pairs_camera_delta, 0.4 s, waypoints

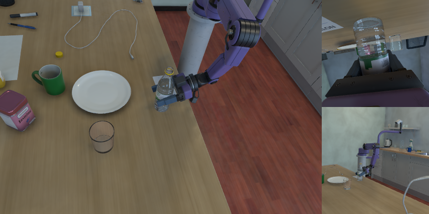R -12 -43 879, -94 34 1, 28 78 -56, 62. Camera 742, 13 -61 -78

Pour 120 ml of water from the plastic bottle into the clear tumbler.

position x=-1 y=-1 z=-20 rotation rx=-0.6 ry=+0.1 rz=-1.3 grip=-3
